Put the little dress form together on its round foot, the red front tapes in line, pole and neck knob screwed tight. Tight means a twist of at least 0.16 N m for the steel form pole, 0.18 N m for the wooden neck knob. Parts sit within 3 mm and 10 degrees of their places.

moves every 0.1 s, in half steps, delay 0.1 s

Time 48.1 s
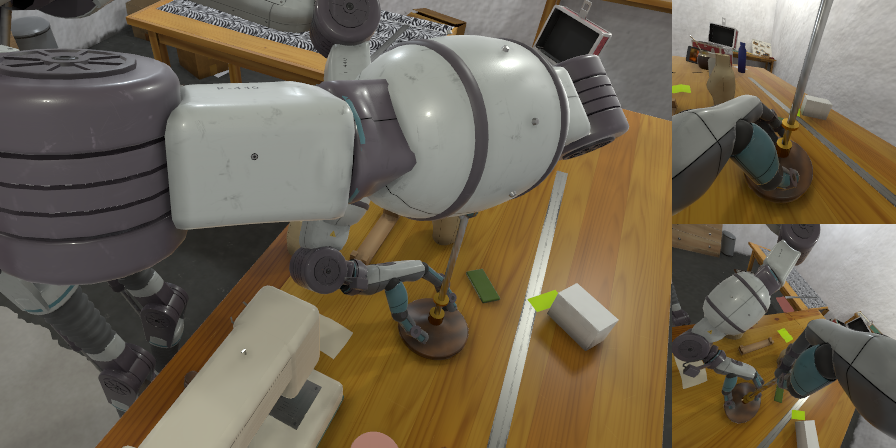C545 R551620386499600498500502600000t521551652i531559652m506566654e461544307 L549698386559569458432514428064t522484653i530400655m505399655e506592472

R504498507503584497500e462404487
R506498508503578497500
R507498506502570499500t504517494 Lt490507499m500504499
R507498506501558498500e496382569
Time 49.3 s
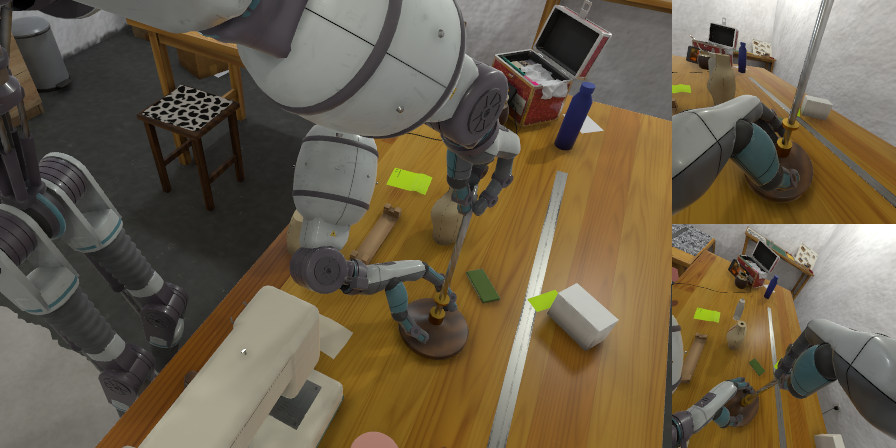C545 R551620387500600500581500559000t518550652i531558652m506567654e453507315 L549698386559569458432514428064t522484653i530400655m506399655e506592472

R506498500500496500500t502489501i500518503m500510500e498518483
R506498500500494500500t502486502i500518503m500510500e500528477
R506502500498480499500t501488501i499519502m500510500e500564454 Lm499504499
R505508497499462502500i499508500m500504500
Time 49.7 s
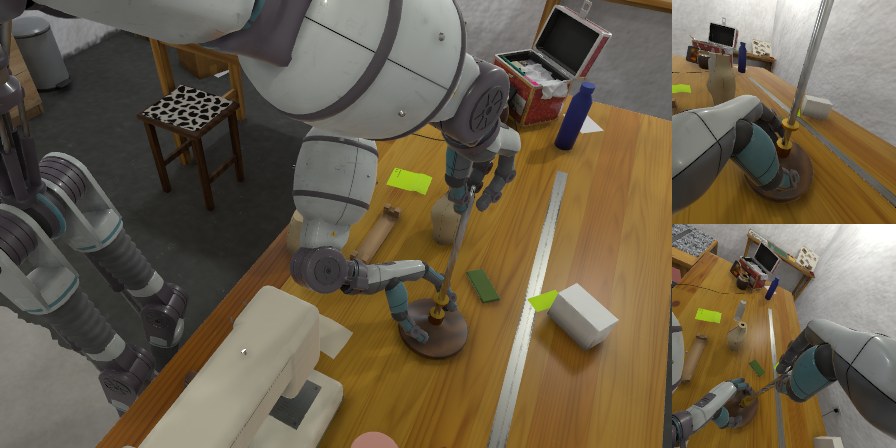C545 R551619388500600500578500562016t521539653i531575655m506577654e452514309 L549698386559569458432514428064t522485653i530400655m506400654e506592472

R504506493499444502500t500499500i499502500e505628435
R501506488502434501500e510624455 Lt491505500
R502504494502428501500i500498500e519610482
R503500497499420502500
